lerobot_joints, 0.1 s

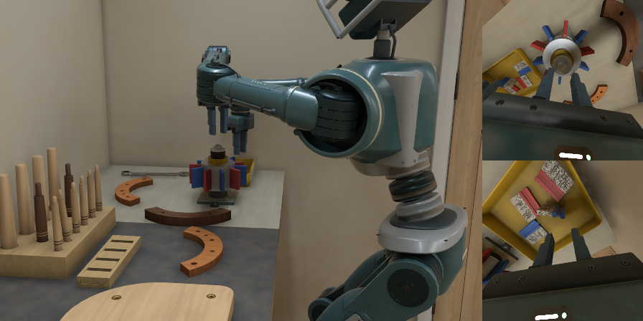R joints 83 40 -85 65 -95 88 25, 579 -308 833, 0 0 -100, -1 -100 0, 32. L joints 97 -3 -85 58 93 -98 -136, 510 -63 951, -1 0 -100, 31 95 0, 30. Torso joints 305. Base. Camera -347 1281 1271, 49 -84 -25, -86 -50 1
{"right_j1.pos": 83.2, "right_j2.pos": 40.2, "right_j3.pos": -85.3, "right_j4.pos": 64.6, "right_j5.pos": -94.6, "right_j6.pos": 88.1, "right_j7.pos": 24.6, "right_grip.pos": 29, "left_j1.pos": 96.8, "left_j2.pos": -3.5, "left_j3.pos": -84.9, "left_j4.pos": 58.4, "left_j5.pos": 93.5, "left_j6.pos": -97.9, "left_j7.pos": -135.9, "left_grip.pos": 28, "t1.pos": 305.4, "forward.pos": 0.0, "left.pos": 0.0, "turn_left.pos": 0.0}

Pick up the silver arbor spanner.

{"right_j1.pos": 83.2, "right_j2.pos": 40.1, "right_j3.pos": -85.3, "right_j4.pos": 64.3, "right_j5.pos": -94.6, "right_j6.pos": 88.0, "right_j7.pos": 24.4, "right_grip.pos": 29, "left_j1.pos": 96.7, "left_j2.pos": -3.7, "left_j3.pos": -85.0, "left_j4.pos": 58.1, "left_j5.pos": 93.5, "left_j6.pos": -97.9, "left_j7.pos": -136.1, "left_grip.pos": 28, "t1.pos": 305.4, "forward.pos": 0.9, "left.pos": -1.4, "turn_left.pos": 0.3}
